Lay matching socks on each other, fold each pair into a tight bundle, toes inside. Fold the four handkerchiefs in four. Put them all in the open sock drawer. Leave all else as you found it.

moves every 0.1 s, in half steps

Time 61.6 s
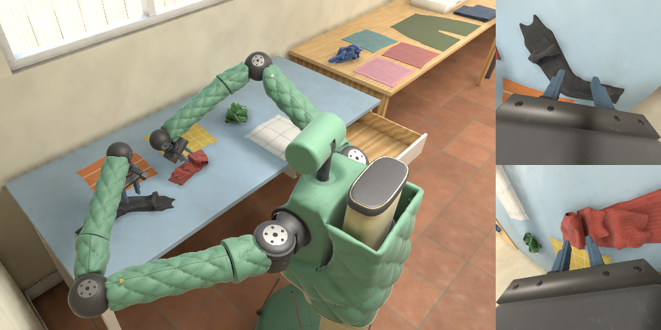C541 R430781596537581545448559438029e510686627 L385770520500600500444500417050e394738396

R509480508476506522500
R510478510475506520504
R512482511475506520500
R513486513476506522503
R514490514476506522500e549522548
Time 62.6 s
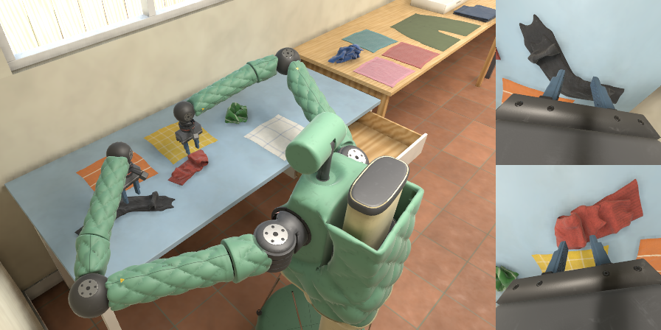C541 R434777601506600507429509430042e541694653 L385770519500600500444500417050e395738396

R510500510479506525500
R510498510480506523503e553536537
R510496510480506523500e553536534
R512498511478506523503e553542534
R516500513478506523500e557550536
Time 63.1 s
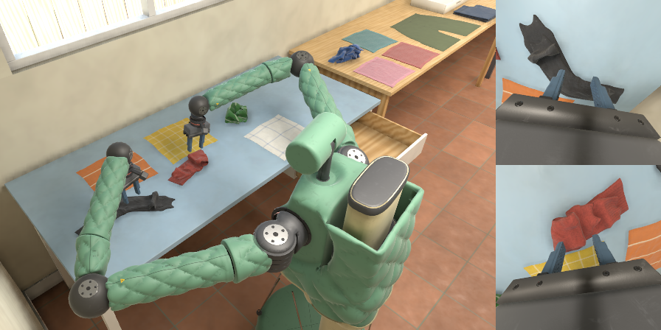C541 R436777604483598487426478436052e557702663 L385770519500600500444500417050e395738396

R516498513478506523503
R516498513479506525500
R514498514480506523503
R515498516480506523500
R517498515479506522500
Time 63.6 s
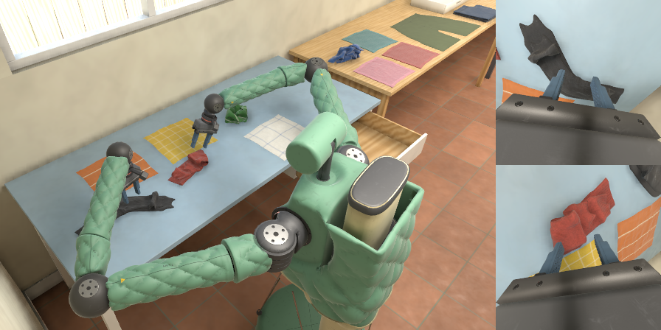C541 R440777607462588472430452446058e575714671 L385770519500600500444500417050e395738396

R516500513482504519500
R510498510487504516500
hold
R504498502497500503503
Re487496497
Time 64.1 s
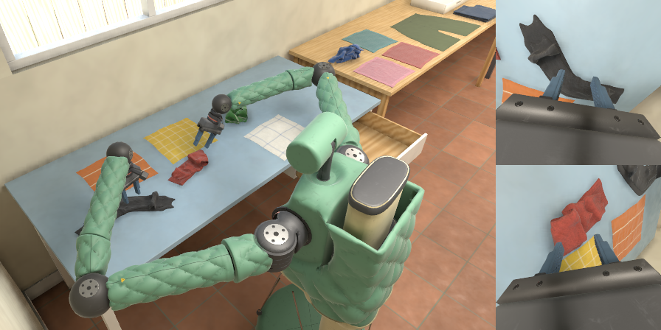C541 R441778609454582466434442452058e584721673 L385770519500600500444500417050e395738396

hold
hold
hold
hold
R505502503500502503500 L492498496
R508508507497502505500 L478500492500500500496
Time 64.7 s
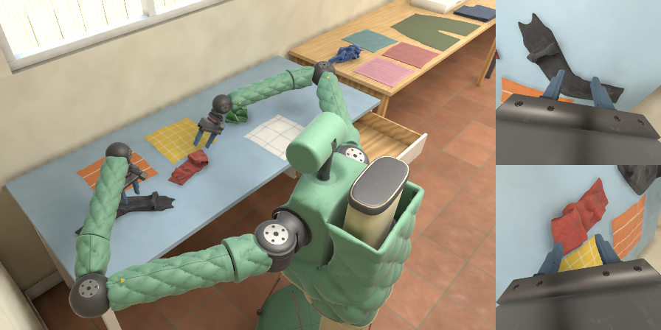C541 R442778610453581466434442452061e585720673 L384770519500600500444500417050e395738396

R512516511493502508500 L463504486
R514520514493502511503 L452506485500500500493
R514520517493502511500 L447510481e500504500
R511518514492502512504 L447512481e500502500
R509518508492504512500 L447512481
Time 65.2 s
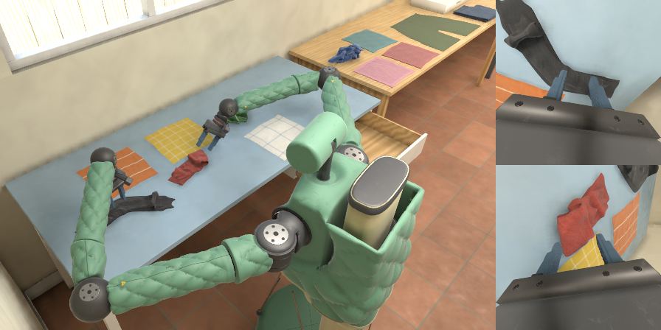C541 R444783613445574462439433458065e592727675 L371773515501600500444500417043e396739393

R505518503493504511500 L446514484501500502495
R503518503495502507500 L445516486
R500518500 L447518486
R499518498 L449520487
R497516497 L450522489498500501496
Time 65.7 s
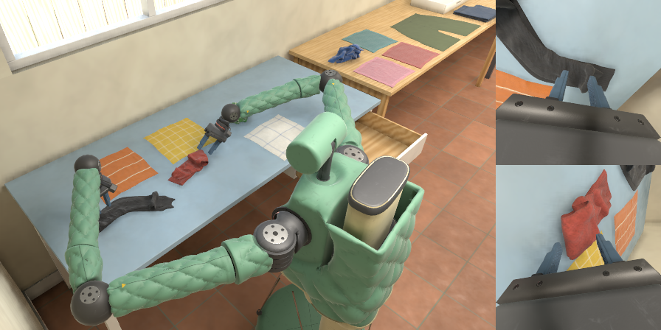C541 R444789613442571460441430460065e595732676 L356779511501600500444501417034e396741392

R496514495 L450526489
R494514492 L454526491
R494510492 L462522492
R495506494 L472514494
L487506497
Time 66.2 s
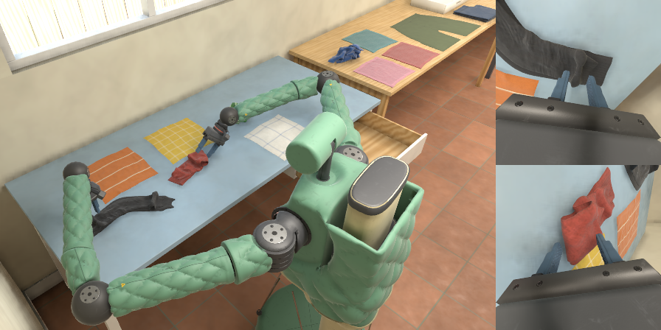C541 R442792612442571460441430460065e592733676 L346785509501600500444500417034e395744393

hold
hold
hold
R499498498
R495496497498500501493
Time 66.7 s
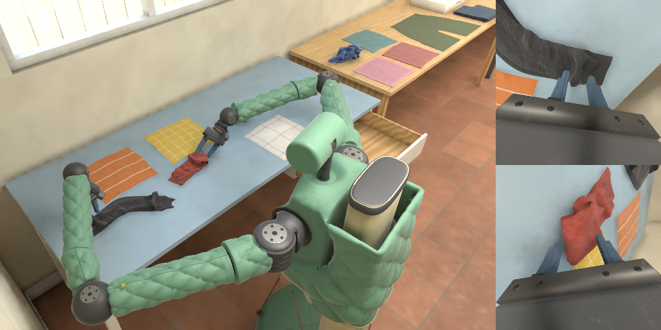C541 R442792612442571460441430460065e591733676 L346785509500600500444500417034e395744393

R493496495
R495498494500500500488
R498500494
R499502496500500500492
R499504498
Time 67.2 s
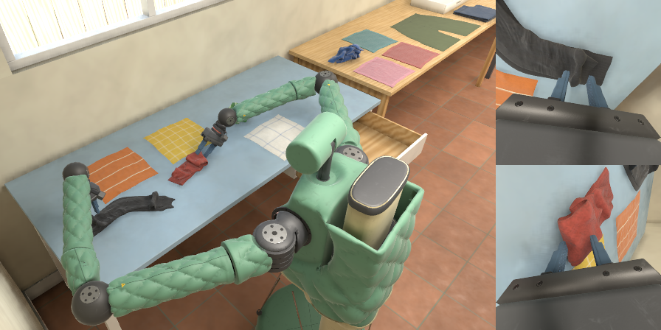C541 R440793610442571460441429461044e589733676 L346785509501600500444500417034e395744393

R499504498500500500493
R500502497
R500502497501500502494
R500502497
R499504498500500500490
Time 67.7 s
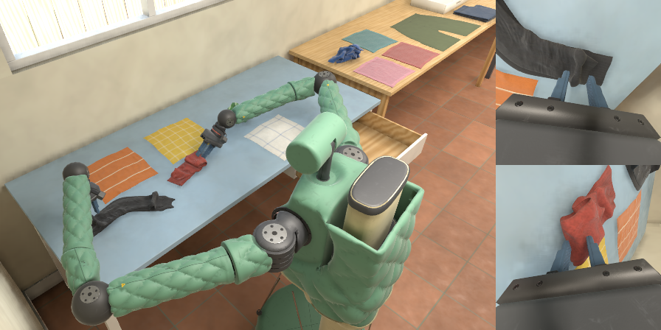C541 R439794610441571460441429460022e588734676 L346785509500600500444500417034e395744393

R499504498500500500490
R499504498500500500494e487500500
R503502500
R506502501500500500493
R508504501500500500493
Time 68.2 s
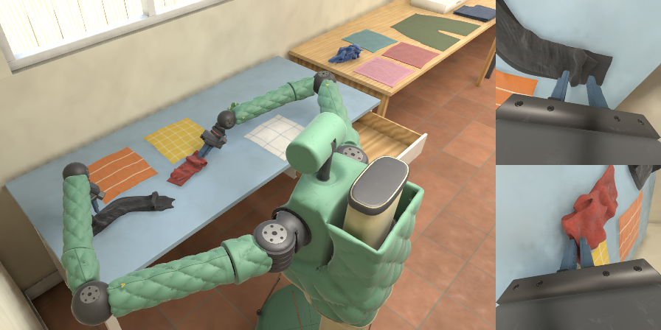C541 R439795610442571460441429461008e588733676 L346785509501600500444500417034e395744393

R508506504
R508504504
R507504502
R504500502
hold
hold
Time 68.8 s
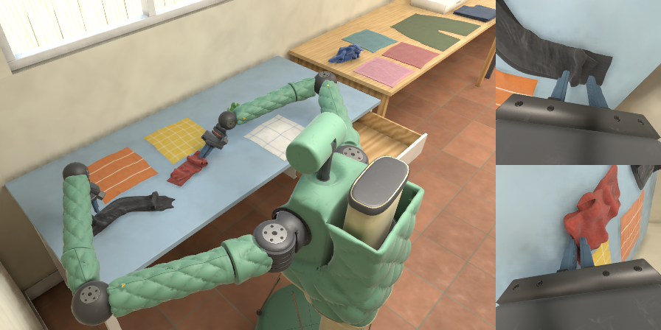C541 R440797610441571460441429461008e589734676 L346785509501600500444500417034e395744393

hold
R503490500502498496500
R503482497508498491500
R499470493513498484500
R496462488515496480500
R494460487515494477500
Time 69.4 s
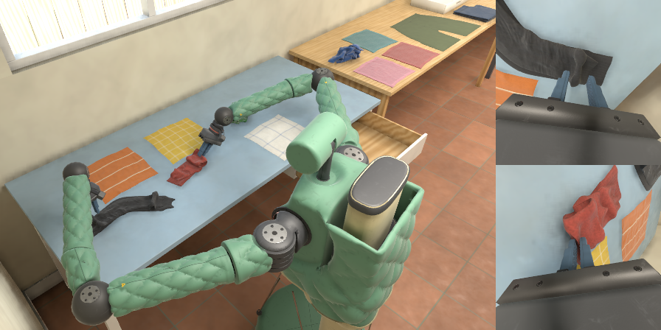C541 R439792609449579465436438455008e583728675 L346785509500600499444500417034e395744393

R494462487515494477500
R493466485518492478500e432446480
R492470483519490479500
R491472482519490479500
R491474482518490478500
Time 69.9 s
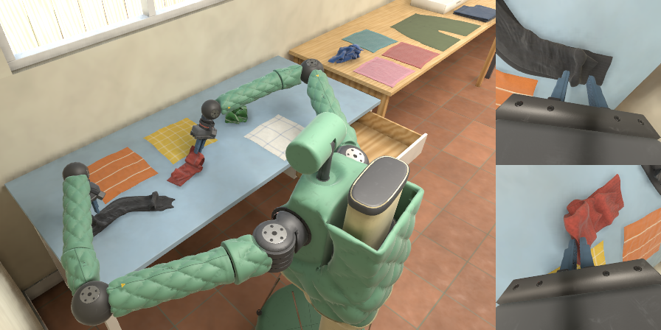C541 R437784605468591475430459442008e569714670 L346785509501600500444500417034e395744394

R489476480518488478500
R488480479519488479500
R488482479519488479500
R488486479521488481500e421462459
R487488477522486482500
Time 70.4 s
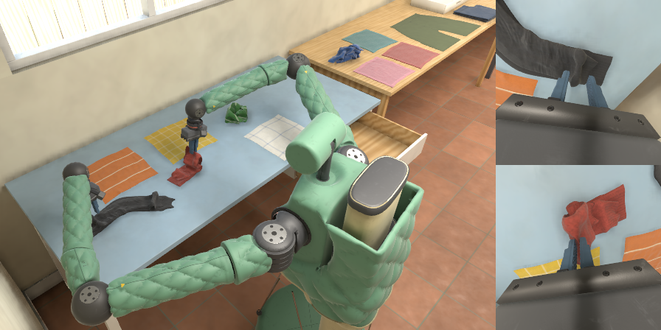C541 R433780600488599488431484430008e552703662 L346785509501600499444500417034e395744394

R487488474522486482500
R487490474522486482500
R488492476522488482500
R488494476522488482500
R487494474522486482500
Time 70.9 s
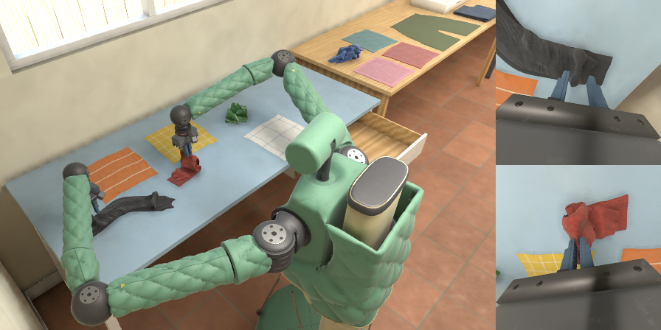C541 R429778594505600507439509421008e534694650 L346785509501600500444500417034e395744394

R486496473522486485500e425480442
R485500471524488486500e424480438 Le496496511
R485504471524488486500e423486436
R485508471524488486500e423492436
R486510473524488486500e427496435
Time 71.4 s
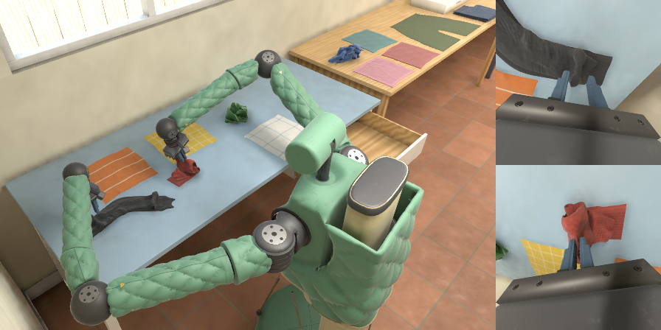C541 R424779586517595528451533419008e518688635 L346785509501600500444500417034e395743394

R487510474524488486500e429498434
R487514474524488488500e432502434
R488518476524488488500
R490526475524490488500
R491526479524492488500
